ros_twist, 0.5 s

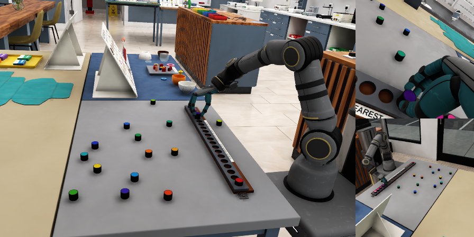R 320 -351 837, 18 21 -96, 96 -26 12, 14, tips 13 25 104, 20 52 105, 5 52 105. Base. Camera 700 678 1280, -26 -88 -40, -97 25 7

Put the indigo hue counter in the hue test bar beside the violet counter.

twist: {linear: {x: -0.001, y: 0.000, z: -0.012}, angular: {x: 0.00, y: 0.00, z: 0.00}}
gripper: {position: 0.020}
thumb: {thumb_x: 0.000, thumb_y: -0.025, thumb_z: 0.005}
index: {index_x: 0.002, index_y: 0.015, index_z: 0.003}
middle: {middle_x: -0.001, middle_y: 0.017, middle_z: 0.004}
cmd_vel: {linear: {x: 0.000, y: 0.000}, angular: {z: 0.000}}
